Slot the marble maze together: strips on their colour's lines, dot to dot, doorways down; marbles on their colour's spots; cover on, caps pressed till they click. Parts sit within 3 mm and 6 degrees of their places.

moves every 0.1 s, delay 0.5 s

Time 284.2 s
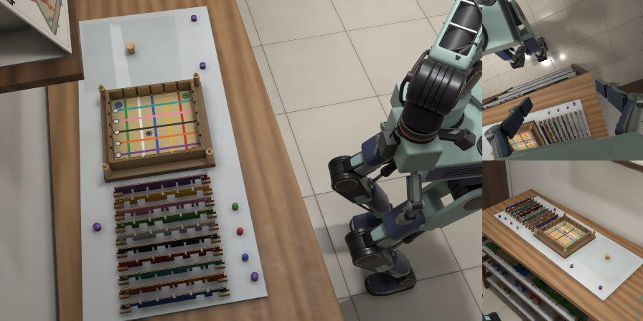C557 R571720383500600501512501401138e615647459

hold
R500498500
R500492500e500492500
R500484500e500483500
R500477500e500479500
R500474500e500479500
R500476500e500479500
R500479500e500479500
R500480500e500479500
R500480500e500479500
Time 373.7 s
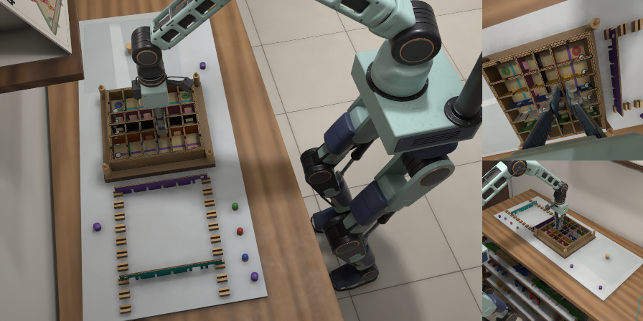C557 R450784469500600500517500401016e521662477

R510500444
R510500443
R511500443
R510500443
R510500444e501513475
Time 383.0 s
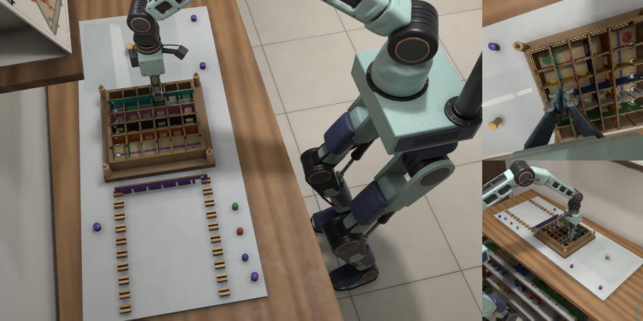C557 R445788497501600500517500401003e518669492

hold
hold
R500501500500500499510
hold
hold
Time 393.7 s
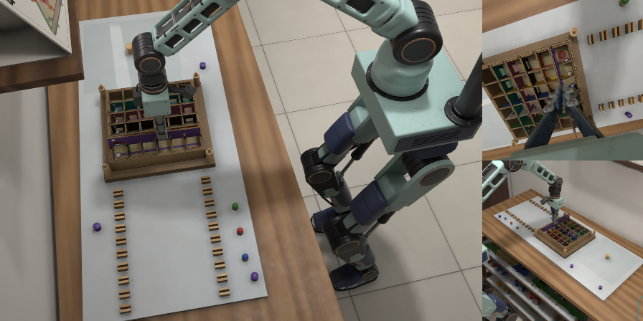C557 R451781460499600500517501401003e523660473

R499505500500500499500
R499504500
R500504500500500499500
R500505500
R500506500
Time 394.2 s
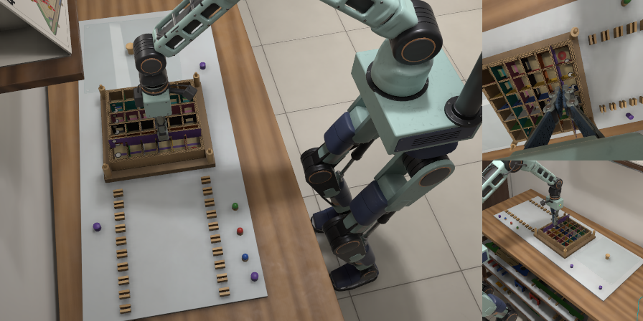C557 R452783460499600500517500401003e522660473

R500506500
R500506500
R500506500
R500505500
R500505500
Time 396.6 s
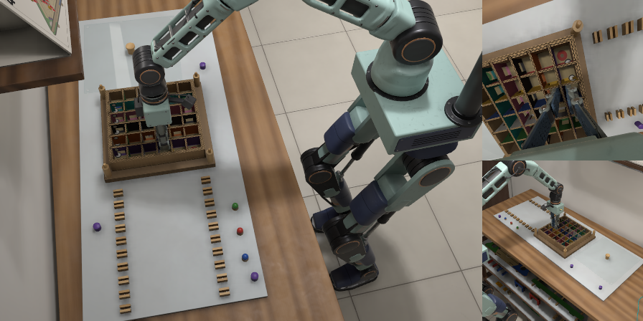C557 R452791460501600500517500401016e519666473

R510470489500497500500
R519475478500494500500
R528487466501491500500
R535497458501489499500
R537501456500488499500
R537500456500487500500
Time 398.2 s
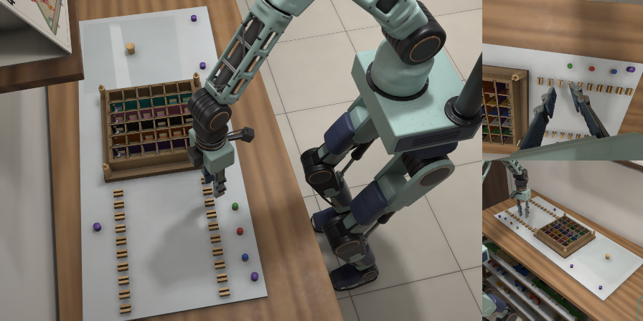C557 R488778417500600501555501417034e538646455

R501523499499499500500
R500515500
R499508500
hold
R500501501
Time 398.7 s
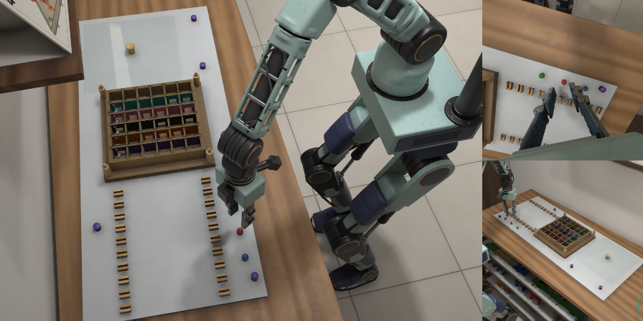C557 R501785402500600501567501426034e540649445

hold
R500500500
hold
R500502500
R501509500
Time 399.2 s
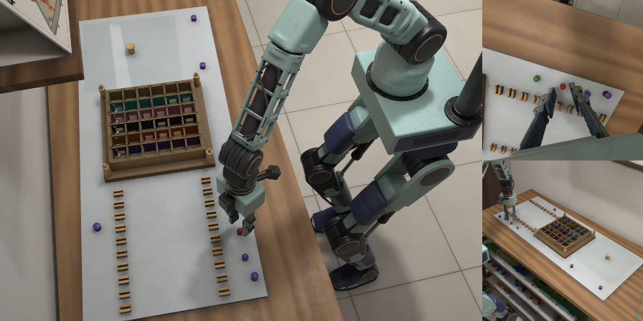C557 R501792401500600500568500426034e537653442

R501514500
R500514500
R500510500500500501477
hold
R501501500
R500500500
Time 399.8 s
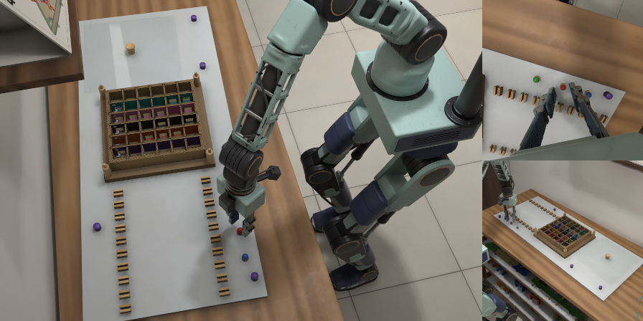C557 R501794401500600500568500426034e537654442

hold
hold
R500500500500500500495
hold
hold
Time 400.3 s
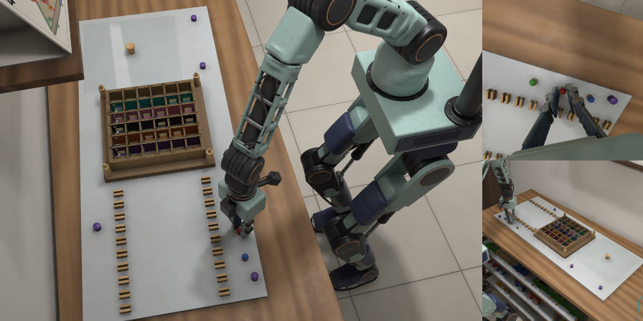C557 R502798401499600500568501426016e536656440

hold
R500495500
R500481500
R499466502500501500500
R496454507500502499500
R490455518500505499500
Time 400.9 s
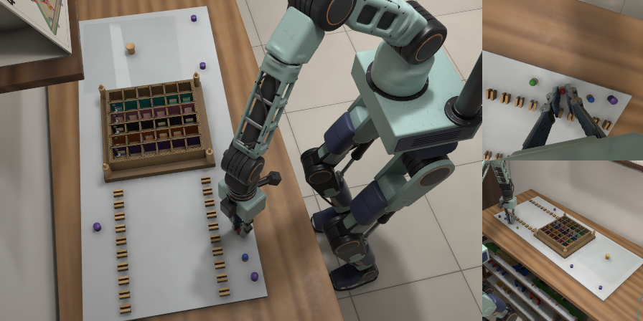C557 R502798401499600500568501426015e536656440

R481472534500510499500
R474490547500514500500
R471498552500516500500
R471499553500515500500
R471500553501515500500
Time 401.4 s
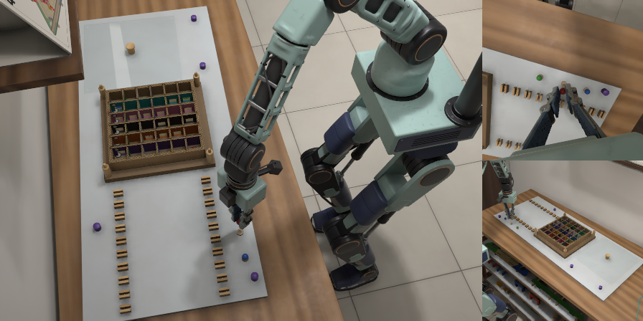C557 R500782403499600500566501425015e542646448

R471501552501515500500
R472500550500515500500
R473501548500514501500
R479505539500511501500
R485509527501508500500
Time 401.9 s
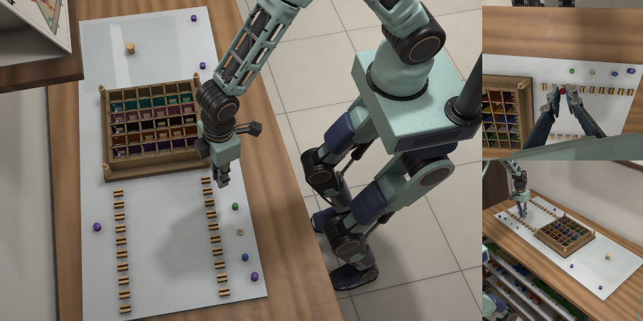C557 R488777427500600500546500411015e540643459

R492513513501505500500e490509507
R497513505e492507504
R499508501e496504500
R500503500e499501499
hold
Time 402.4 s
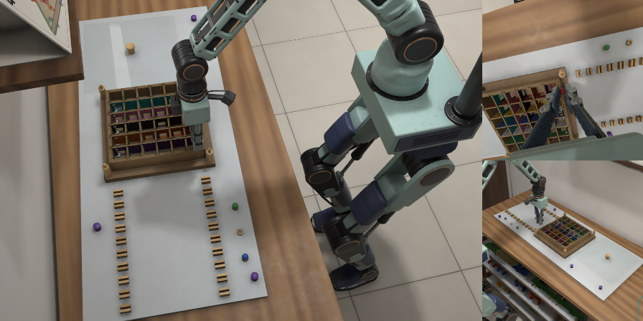C557 R473778453500600500521500402015e535646469

hold
R500504500499500500500
R499507500
R499505500
R499502500500500500513
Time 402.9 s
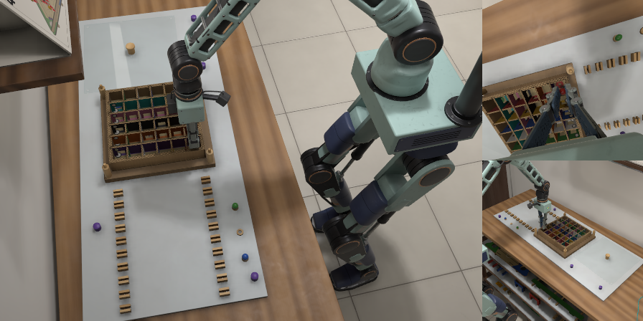C557 R471783456500600501517501401015e531650471

hold
hold
hold
hold
hold
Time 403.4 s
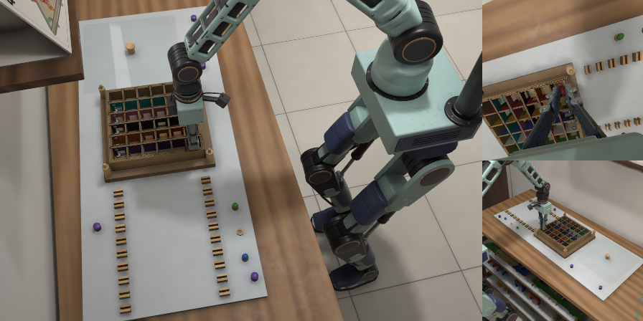C557 R471785456500600500517500401015e530651472

R500500499
R500500497
R500500495
R500500495
R500501496
R500502496
R500503496
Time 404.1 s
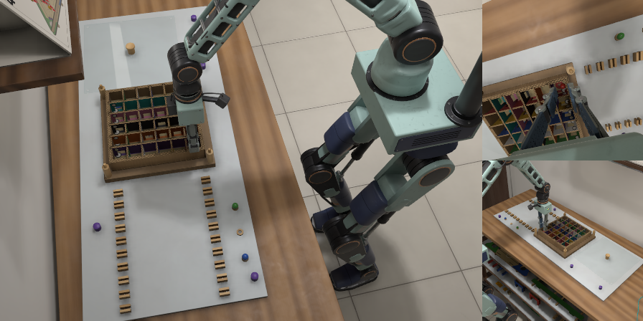C557 R471785456500600500517500401028e530651471

R501504496
R501505497
R501505497
R500504497
R500503497
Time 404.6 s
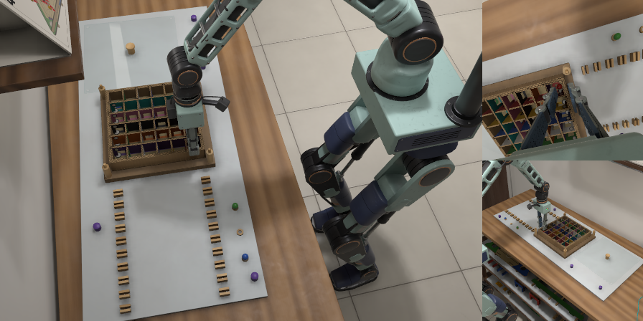C557 R471786454500600500517500401028e530651470

R500503497
R501504496
R501504497
R501504499
R500504500
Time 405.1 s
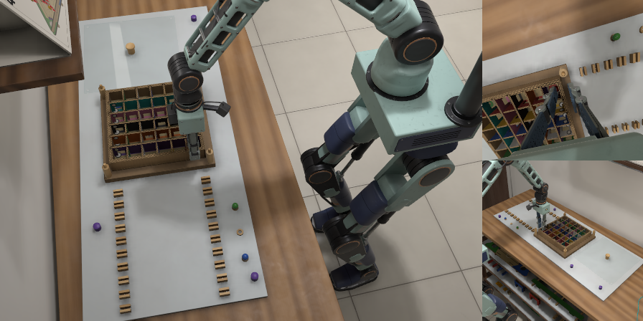C557 R471788452500600500517500401028e529653469

R500504500
R500504500
R500500500
hold
hold
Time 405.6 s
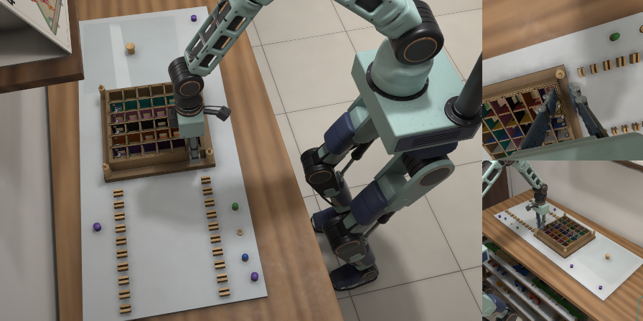C557 R472790451500600500517500401028e528654468

hold
hold
hold
R500500503
R501501506
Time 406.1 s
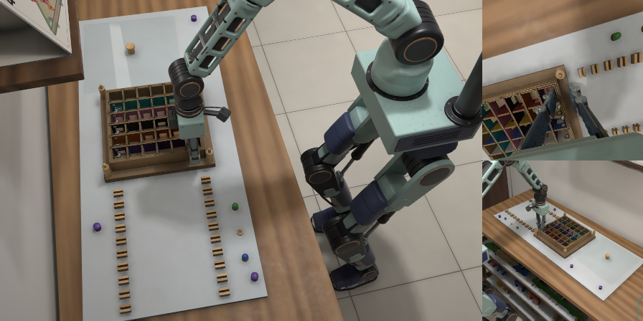C557 R471791451500600500517500401028e527654468

R501501507
R501501507
R500500506
R500501505
R500501503
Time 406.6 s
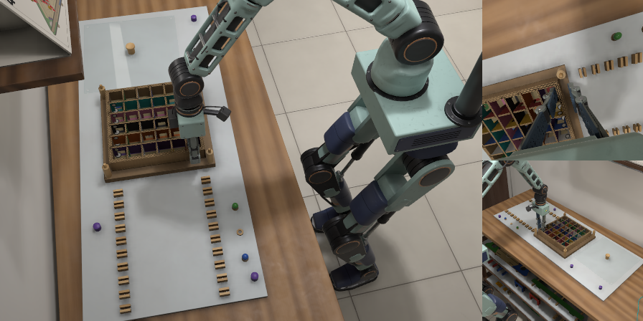C557 R472791452500600500517500401028e527654468

R501500501
R500494500
R500488500
R500485500
R500485501
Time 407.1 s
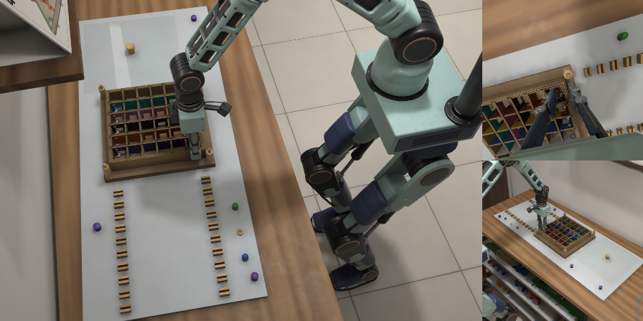C557 R472791455500600500517500401028e528654470

R498489506
R496495511
R496499510
hold
hold
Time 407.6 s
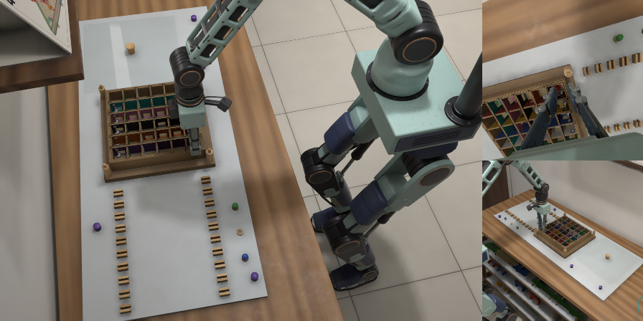C557 R472786455500600500517500401028e530651470

R500499500
hold
hold
R503490493500497499506
R508481483500493499500
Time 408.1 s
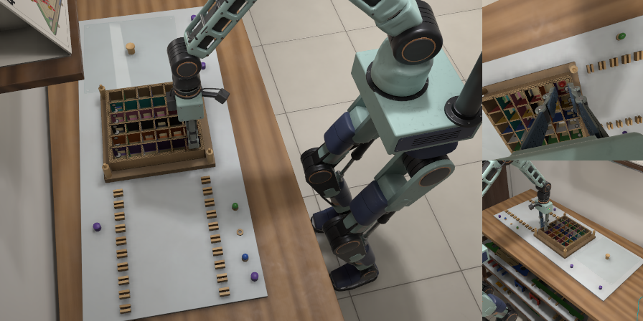C557 R471784458500600500517500401028e531650473

R516484466500486500500
R522494451500480500500
R524500445501477500500
R525500445501477500500
R526500445500476500500
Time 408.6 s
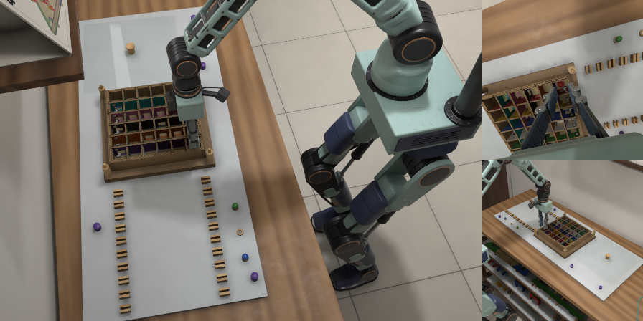C557 R471781457500600500520499402030e531649472

R526500444499476499500
R525501445500477499500
R524500445500477500500
R525500444499477500500
R525501446499477500500
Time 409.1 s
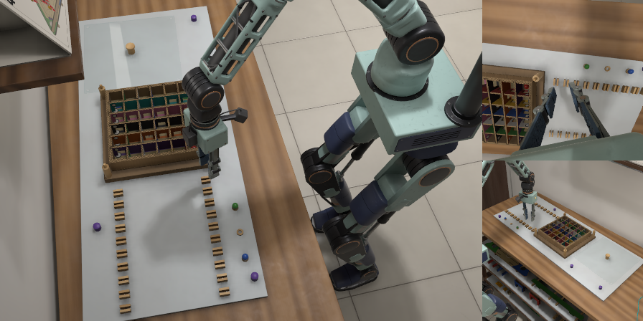C557 R484778430500600501556500417034e537645463

R522505453500480500500
R518510461500484500500
R511520475499490500500
R505527489499495500500
R501526497
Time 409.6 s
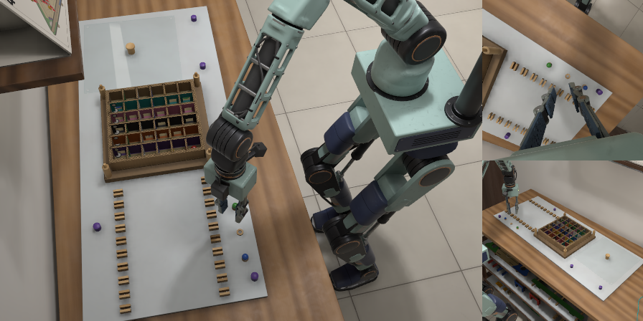C557 R497778399500600500587500450034e539648450

R500519499
R500511500
R500505501
hold
hold
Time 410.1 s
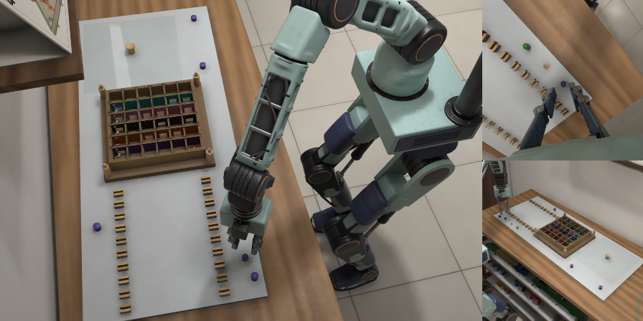C557 R504788385501600501595500470034e537655439

hold
hold
R499507498
R499514497
R500517498
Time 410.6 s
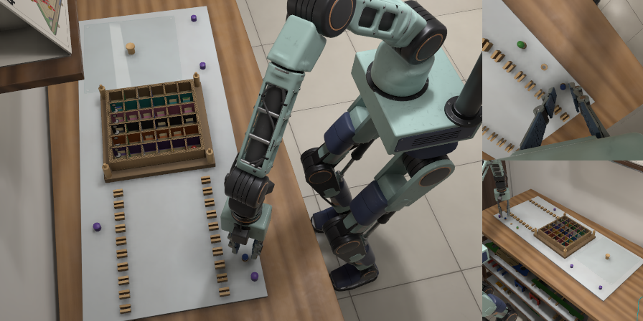C557 R504792385500600500595500470034e535658437

R500514500500500501478
R500507500
hold
hold
hold
hold
